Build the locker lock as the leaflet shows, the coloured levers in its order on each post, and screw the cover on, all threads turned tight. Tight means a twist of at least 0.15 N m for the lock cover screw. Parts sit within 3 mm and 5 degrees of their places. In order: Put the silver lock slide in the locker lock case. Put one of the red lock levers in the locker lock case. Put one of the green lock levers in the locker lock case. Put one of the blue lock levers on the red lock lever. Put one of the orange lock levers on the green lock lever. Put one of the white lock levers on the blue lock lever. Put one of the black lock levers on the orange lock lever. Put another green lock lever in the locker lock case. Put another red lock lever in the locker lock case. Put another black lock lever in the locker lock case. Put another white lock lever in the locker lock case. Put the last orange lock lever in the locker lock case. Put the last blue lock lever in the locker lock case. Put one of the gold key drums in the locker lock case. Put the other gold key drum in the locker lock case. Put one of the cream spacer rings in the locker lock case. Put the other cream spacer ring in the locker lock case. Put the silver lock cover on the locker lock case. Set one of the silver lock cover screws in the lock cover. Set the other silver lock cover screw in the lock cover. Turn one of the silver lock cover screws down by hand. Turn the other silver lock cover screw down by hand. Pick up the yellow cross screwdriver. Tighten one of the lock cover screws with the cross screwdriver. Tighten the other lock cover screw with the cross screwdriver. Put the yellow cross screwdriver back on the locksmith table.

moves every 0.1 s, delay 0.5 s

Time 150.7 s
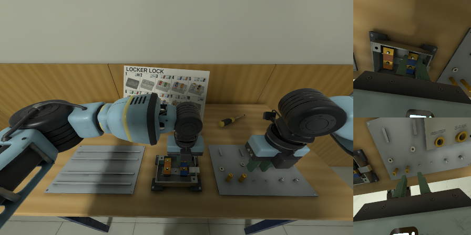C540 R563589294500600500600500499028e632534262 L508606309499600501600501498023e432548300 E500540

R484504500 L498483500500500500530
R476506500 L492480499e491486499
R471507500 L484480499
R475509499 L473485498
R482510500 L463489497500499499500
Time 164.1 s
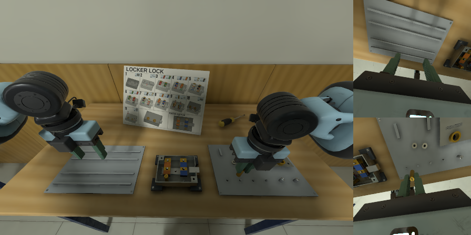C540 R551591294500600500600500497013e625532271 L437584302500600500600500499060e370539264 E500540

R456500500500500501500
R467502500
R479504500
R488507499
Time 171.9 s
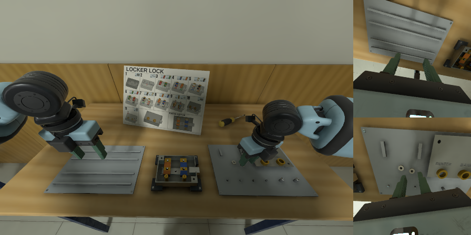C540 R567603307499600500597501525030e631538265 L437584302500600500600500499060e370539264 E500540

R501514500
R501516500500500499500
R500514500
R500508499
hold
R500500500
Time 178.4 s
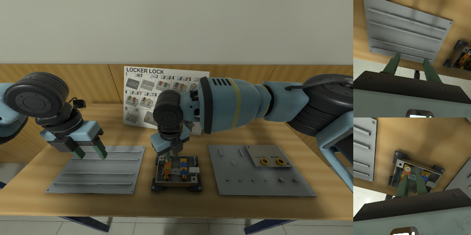C540 R499597310500600501586500551019e575533297 L437584303500600500600500499060e370539264 E500540

R550500501499513500500
R550500501499513500500
R549500501500513500500
R544501502500512499500e532501475 Le499500500
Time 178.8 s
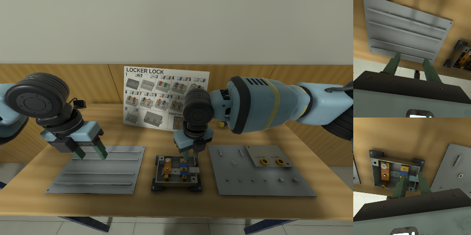C540 R518597311500600500593500536030e592533293 L437584303500600500600500499060e370539264 E500540

R536504502500511499500e523501480
R526507501499508500500e517505485
R516511501500504500500e510505491
R509515500
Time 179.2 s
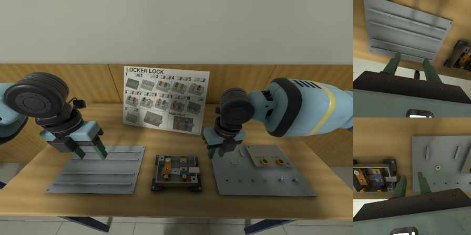C540 R540596311499600500599501516030e612534283 L437584302500600500600500499060e370539264 E500540

R503514500
R500510500
hold
R500501500
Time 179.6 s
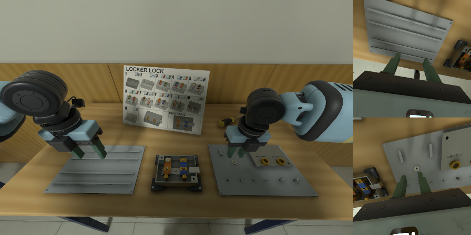C540 R557598311499600500600501500030e624535273 L437583302500600500600500499060e370538264 E500540

hold
hold
hold
hold
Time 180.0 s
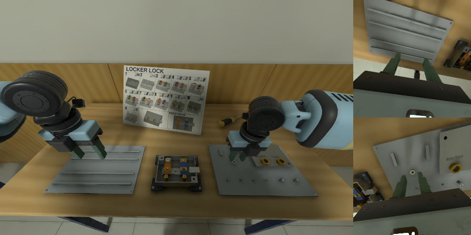C540 R558603311499600500600501499030e624537272 L437583302500600500600500499060e370538264 E500540

hold
R500507500499500500492
R501514500
R501516500
R501514500
R500508500
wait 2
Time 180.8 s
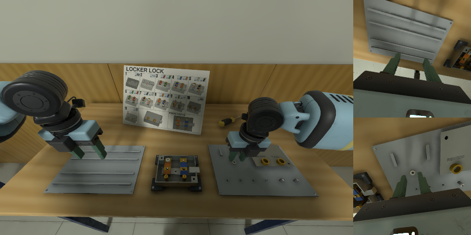C540 R558604311499600500600501499023e624537273 L437583302500600500600500499060e370538264 E500540

R500500500500500500489
hold
hold
hold
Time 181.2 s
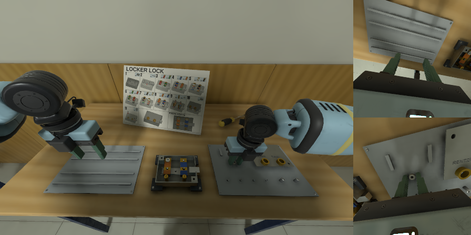C540 R559610311499600499600501499022e624540273 L437583302500600500600500499060e370538264 E500540

R500498500
R500490500500500500496
R500481500500500500505
R497475500
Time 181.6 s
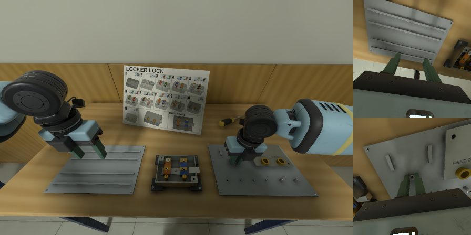C540 R559610311499600499600501499014e624540273 L437583302500600500600500499060e370538264 E500540

R493474500500500500500e497486502
R484480500e490485507
R475489500
R464496499
R455499499500501500500
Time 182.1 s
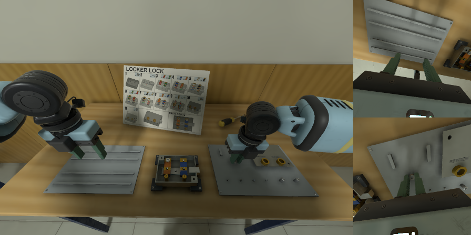C540 R559605311499600500600501499014e624538273 L437583302500600500600500499060e370538264 E500540

R452500499
R451500500e460496524
R451500499e458496522
R452500499e458498519
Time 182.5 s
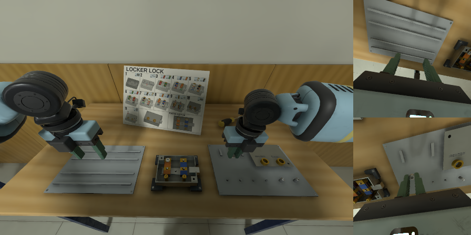C540 R552597311499600500600501499014e620533276 L437583302500600500600500499060e370538264 E500540

R458501499e463499515
R467501500500501501500
R477504500
R485508500
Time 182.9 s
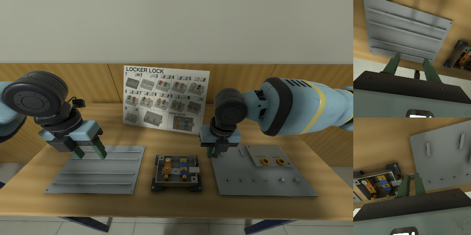C540 R532597311500600499600500498014e604532287 L437583302500600500600500499060e370538264 E500540

R492511500
R497511500
R499507500
hold
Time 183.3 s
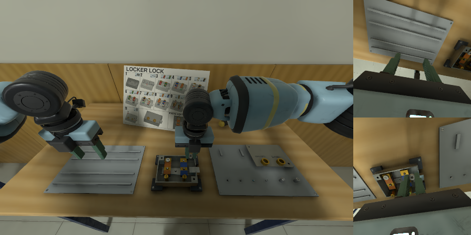C540 R514597311500600500600500498014e588532294 L437583302500600500600500499060e370538264 E500540

hold
hold
hold
hold
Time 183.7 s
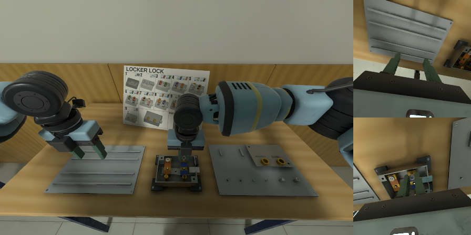C540 R509601311499600500600501497014e584534296 L437583302500600500600500499060e370538264 E500540

hold
R500501500
R500503500501500499500
R500505500
R500505500
R500504500
R500504500
R500503500
hold
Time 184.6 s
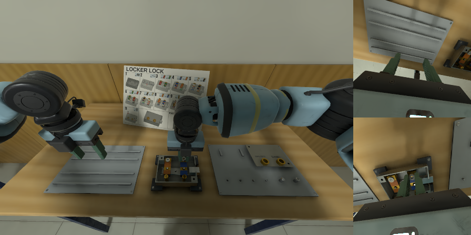C540 R509603311500600500600500497014e583535296 L437583302500600500600500499060e370538264 E500540

R500501500
hold
hold
R500501500500500500510
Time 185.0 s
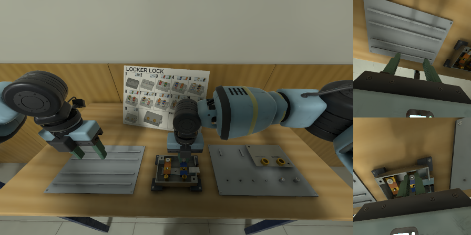C540 R509604311500600500600500497014e583536296 L437583302500600500600500499060e370538264 E500540

R500501500500500500505
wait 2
R500495500
R500487500
R503481500500499500540
R507481500500497500540
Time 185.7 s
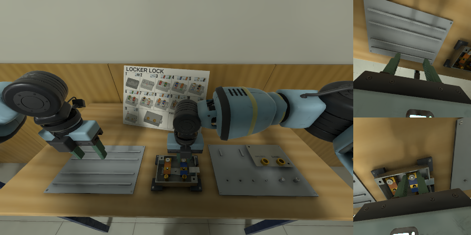C540 R509605311500600500600500497019e583536296 L437583302500600500600500499060e370538264 E500540

R511486501500495500540e509490497
R513492502500493500540
R517497502500490500540
R524499502500487500540
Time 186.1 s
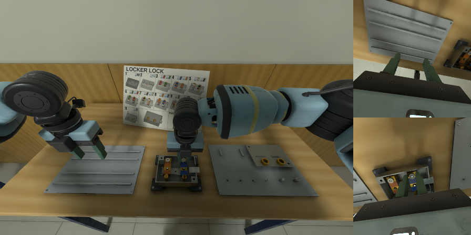C540 R509602311500600500600500497019e583535296 L437583302500600500600500499060e370538264 E500540

R529499503500485499540
R532499503500483499531
R532499503500483500500
R532500503499483500500e527502487
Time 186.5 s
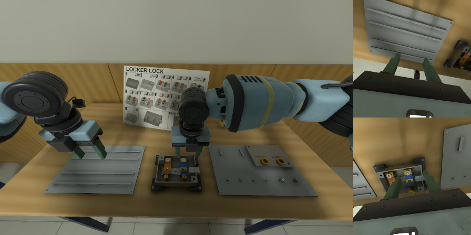C540 R513596311500600501600500505059e588531294 L437584302500600500600500499060e370538264 E500540

R533500503499483500500e526500486
R533499503500483500500
R532499503500483500500
R532499503500483499500
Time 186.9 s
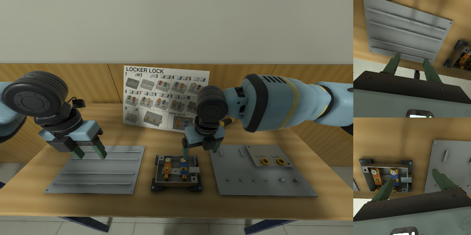C540 R525595312500600501596500527108e598532290 L437584302500600500600500499060e370538264 E500540

R532499504500482499500
R532499504500483500500
R533499503500483500500e521502482
R533499503500483500500e519500481
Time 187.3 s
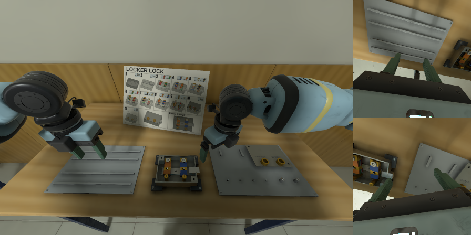C540 R540595313499600500586500551110e610533284 L437584302500600500600500499060e370538264 E500540

R532499503500483500500 Le501502501
R532499504500483499500
R533500504500482499500
R533499503500482500500
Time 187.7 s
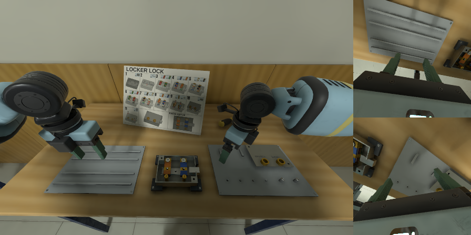C540 R554595315500600500570500572110e620535276 L437584302500600500600500499060e370538264 E500540

R533499503500483500500
R532499503500483500500
R529500503500484500500
R526501503500486500500
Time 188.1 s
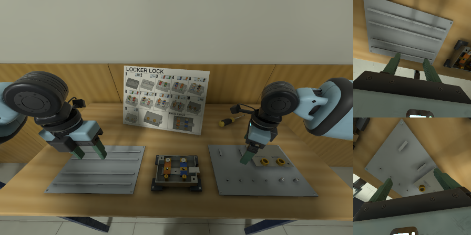C540 R570594316500600500545500589110e630537266 L437584302500600500600500499060e370539264 E500540

R521502502500487499500e507499490
R516504502501489499500
R512508501500492500500
R509513501
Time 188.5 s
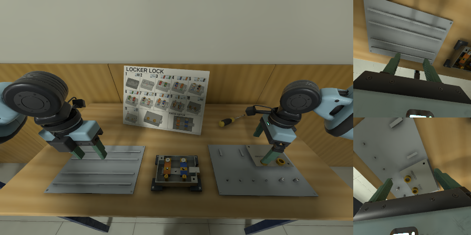C540 R583594317499600500524500597110e634538260 L437584302500600500600500499060e370539264 E500540

R506515501
R503514500
R501511500
hold
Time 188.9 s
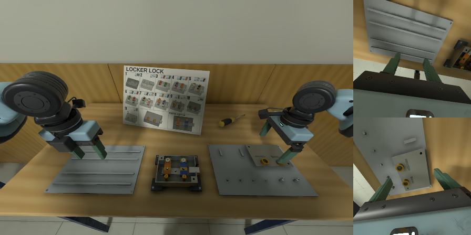C540 R592595318500600500504500600110e637539256 L437584302500600500600500499060e370539264 E500540

hold
hold
hold
hold
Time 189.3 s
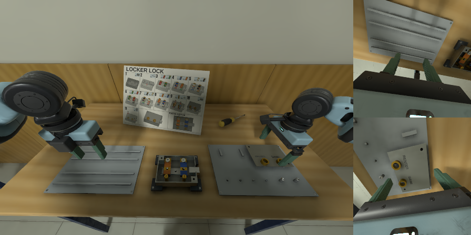C540 R595601318499600499501501600110e638541255 L437583302500600500600500499060e370539264 E500540

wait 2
R500506499
R501511498500501500500
R501513498
R500511500
R500507500
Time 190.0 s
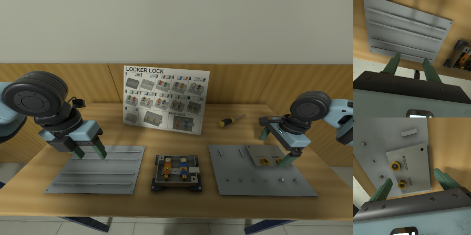C540 R595602318500600500501500600110e638542255 L437584302500600500600500499060e370539264 E500540

hold
hold
R500500500501500500478
hold
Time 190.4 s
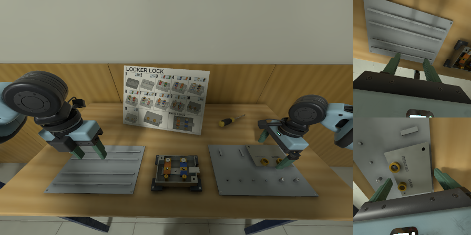C540 R595606318500600500502500600110e638543254 L437584302500600500600500499060e370539264 E500540

hold
hold
R500498500
R500489500
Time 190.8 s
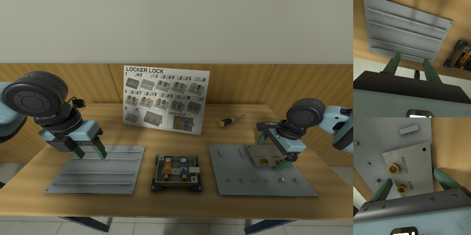C540 R595608317500600500502500600107e638543254 L437584302500600500600500499060e370539264 E500540

R499478500500501500500
R495472499
R489472498499500500500e497488505
R479480497e494489510
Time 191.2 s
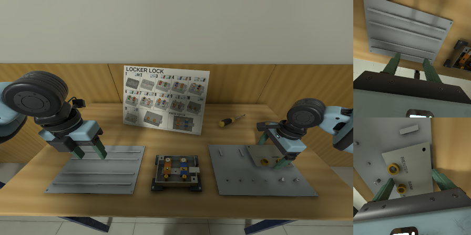C540 R595608317500600500502500600099e638543254 L437584302500600500600500499060e370539264 E500540

R468490496e491493515
R458497495e487495520
R450498494e483495525
R447499493e479495528
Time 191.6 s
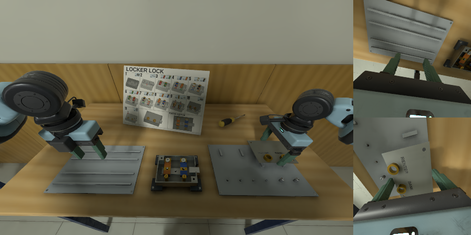C540 R594599317499600500503500600099e638542254 L437583302500600500600500499060e370539264 E500540

R447499492e476495529
R447499492e472495530
R447500493e469495530
R447499493e467494529
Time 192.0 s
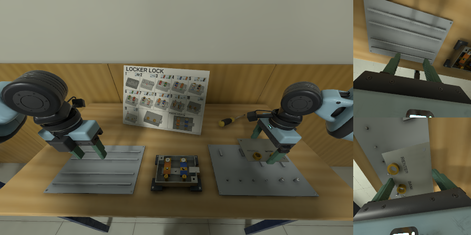C540 R579595315500600499503501600099e634538260 L437583302500600500600500499060e370539264 E500540

R448499493e464495527
R448499493e461496526
R447499493e459496524
R447499492
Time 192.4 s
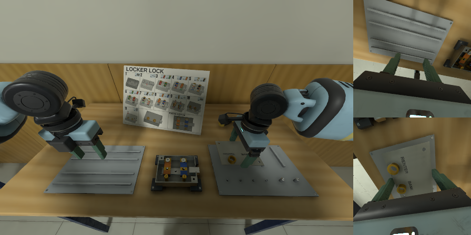C540 R555595312500600499503501600099e623536273 L437583302500600500600500499060e370539264 E500540

R448498492
R452499494
R458499495
R469500496e470499507
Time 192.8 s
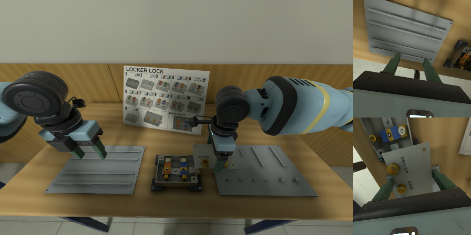C540 R532595310500600499503501600099e607534286 L437584302500600500600500499060e370539264 E500540

R480503497e480499504
R489507498e489501502
R495508499
R498505500
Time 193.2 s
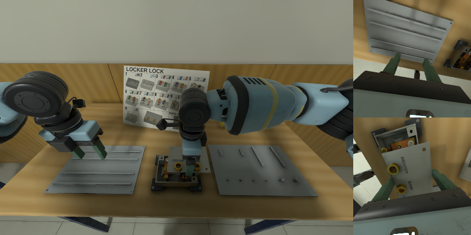C540 R510595307500600499503501600099e588534295 L437584302500600500600500499060e370539264 E500540

hold
hold
hold
hold
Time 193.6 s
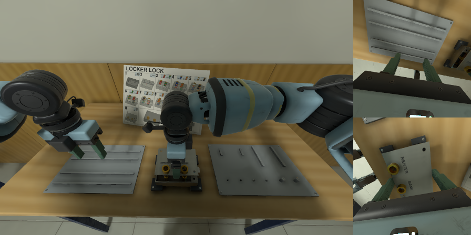C540 R502597306500600500503500600099e578534297 L437583302500600500600500499060e370539264 E500540

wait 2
R500499499501500500500
R501500497
R501500495
R501501495
R501501495
